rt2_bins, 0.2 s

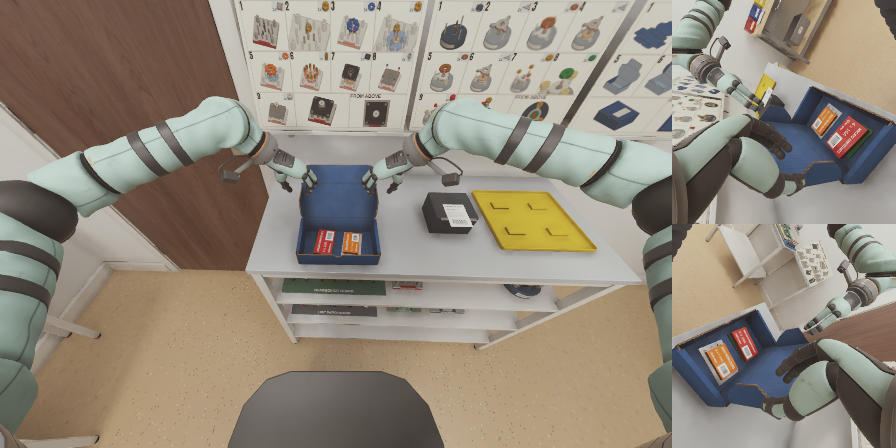R 527 -107 192, 27 0 -96, -3 100 -1, 30, tips 13 18 105, 18 60 105, 3 61 105. L 531 90 192, 27 -1 -96, 7 100 1, 30, tips 13 -18 104, 18 -61 105, 4 -61 105. Base. Head 0 45. Camera 119 0 548, 65 0 -76, 0 -100 0

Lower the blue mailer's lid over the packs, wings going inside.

0 128 128 128 128 128 128 160 128 128 128 128 128 128 128 128 128 128 128 128 128 128 128 159 128 128 128 128 128 128 128 128 128 128 128 128 128 128
